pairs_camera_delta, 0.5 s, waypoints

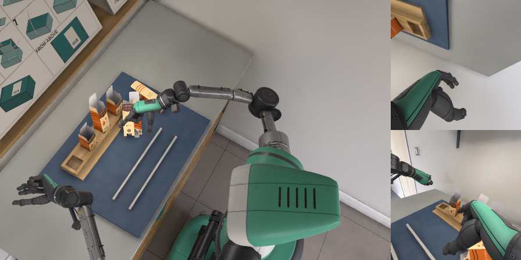R -221 -3 1463, -40 81 43, -91 -30 -29, 62, tips 15 -5 125, 15 100 126, 6 43 74, -10 40 66, -22 39 60. L -556 211 1265, -98 13 -17, 20 35 -92, 60, tips 15 -10 125, 24 -84 126, 6 -84 125, -10 -40 66, -21 -39 59. Base. Camera 2336, 16 -44 -88

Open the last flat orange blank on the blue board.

R: position x=+5 y=+11 z=+20 rotation rx=+13.7 ry=-0.6 rz=+0.3 grip=-1 thumb thumb_x=+0 thumb_y=+0 thumb_z=+0 index index_x=+0 index_y=+0 index_z=+0 middle middle_x=+0 middle_y=+0 middle_z=+0 ring ring_x=+0 ring_y=+0 ring_z=+0 little little_x=+0 little_y=+0 little_z=+0 | L: position x=+41 y=+39 z=+56 rotation rx=+16.5 ry=+23.3 rz=-19.4 grip=+1 thumb thumb_x=+0 thumb_y=+0 thumb_z=+0 index index_x=+0 index_y=+0 index_z=+0 middle middle_x=+0 middle_y=+0 middle_z=+0 ring ring_x=+0 ring_y=+0 ring_z=+0 little little_x=+1 little_y=+0 little_z=+0 | base forward=+0 left=+0 turn_left=+0.0
